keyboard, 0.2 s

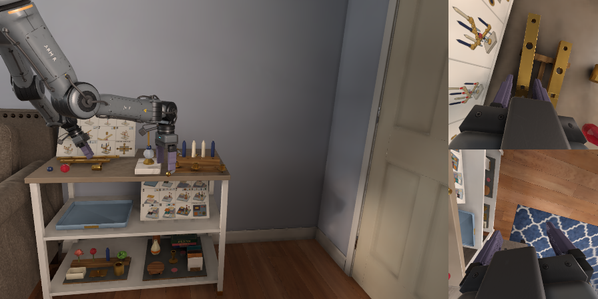R -214 346 1112, 0 100 0, 59 0 -81, 94. L -708 452 1546, 43 89 13, 28 0 -96, 44. Base. Camera 1225, 1 24 97, 100 -5 0

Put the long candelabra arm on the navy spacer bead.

L> x29
